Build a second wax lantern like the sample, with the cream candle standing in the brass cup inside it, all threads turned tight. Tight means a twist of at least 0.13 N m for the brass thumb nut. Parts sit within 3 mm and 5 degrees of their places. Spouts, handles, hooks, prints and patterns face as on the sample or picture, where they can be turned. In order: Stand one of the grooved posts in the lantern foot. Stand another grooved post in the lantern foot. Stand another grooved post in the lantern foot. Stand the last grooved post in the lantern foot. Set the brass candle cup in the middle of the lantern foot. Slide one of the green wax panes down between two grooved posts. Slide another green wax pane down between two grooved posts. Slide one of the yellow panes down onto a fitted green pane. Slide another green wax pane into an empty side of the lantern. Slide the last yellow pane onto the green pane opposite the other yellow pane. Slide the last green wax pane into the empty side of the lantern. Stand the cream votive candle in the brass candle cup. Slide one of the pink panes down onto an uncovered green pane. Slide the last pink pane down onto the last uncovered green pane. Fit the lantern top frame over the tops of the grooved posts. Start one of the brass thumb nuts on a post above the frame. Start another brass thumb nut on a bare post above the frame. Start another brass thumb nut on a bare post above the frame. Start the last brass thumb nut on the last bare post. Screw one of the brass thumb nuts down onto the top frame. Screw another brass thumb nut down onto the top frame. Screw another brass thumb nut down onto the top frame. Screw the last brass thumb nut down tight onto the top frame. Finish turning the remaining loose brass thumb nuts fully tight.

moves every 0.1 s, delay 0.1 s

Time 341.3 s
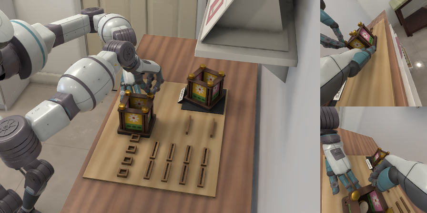C538 R491744580501600503584498555000t522562649i535568656m509576656e402710472 L478778614519598498479506598036t574372592i537323619m506310625e420753741

R501504499t501502499i495487495m499487494
R500504501t502513494i494481493m499483492 Li506506506
R499503503t503517492i495481493m498483492e500496501 Li506506506
R499496503i495482493 Li506506506
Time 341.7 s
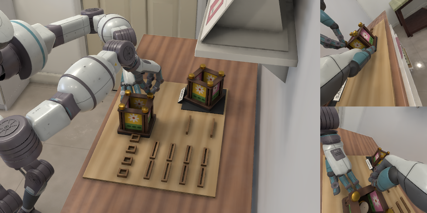C538 R491744581500600503584498554000t521561649i535565655m509574655e403709473 L478778614519598497479507598035t573372592i537324621m506311627e420755741

R500489500t504512494
R500485497t503503498i497496498m500493496 Li506506505m504509509
R502487495t502485503i500510501m501504499
R505491494t502474505i501521501m501511500 Lm504508508
